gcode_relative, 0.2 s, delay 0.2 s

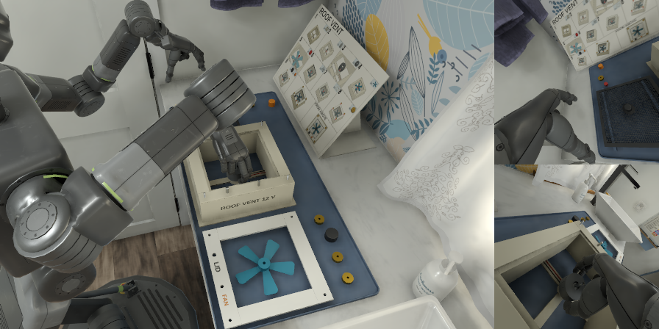R 445 -67 46, -1 0 -100, -4 -100 0, 56, tips 15 11 124, 24 82 125, 7 82 126, -10 40 65, -22 39 59. L 503 273 148, 0 0 -100, -100 0 0, 96, tips 15 12 123, 24 -105 124, 6 -106 125, -10 -40 66, -22 -39 60. Base. Camera 38 -630 822, 42 53 -74, 80 -61 2

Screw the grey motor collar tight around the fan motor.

T1 G91 G1 X0.8 Y0.4 Z-0.2 A0.2 B0.1 C22.6 S56.0
T2 G91 G1 X-0.1 Y-0.3 Z0.1
